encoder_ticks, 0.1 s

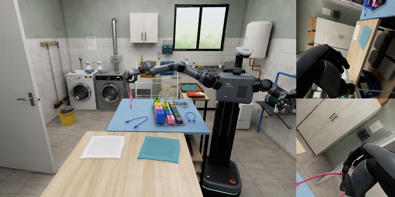R joints 69 125 -84 77 67 -46 43, 348 -883 362, -4 -41 -91, 51 -79 34, 0, tips 17 36 108, 24 50 109, 6 45 63, -14 43 56. L joints 23 61 6 107 -78 69 108, 535 202 320, 63 -20 -75, -1 97 -26, 36, tips 17 -20 124, 26 -73 124, 6 -73 124, -15 -73 121. Torso joints 703. Base. Camera 1685 -325 736, -90 -26 -34, -28 96 0
2837,3465,1095,2926,2807,1522,2532,0,17,36,108,24,50,109,6,45,63,-14,43,56,2314,2740,2117,3265,1166,2831,3281,36,17,-20,124,26,-73,124,6,-73,124,-15,-73,121,703,0,0,2048

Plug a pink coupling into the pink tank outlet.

2867,3482,1145,2958,2771,1465,2530,0,20,51,100,23,37,99,6,45,64,-13,42,57,2313,2740,2117,3265,1166,2831,3280,36,17,-20,124,26,-74,124,6,-73,124,-15,-73,121,704,0,0,2048
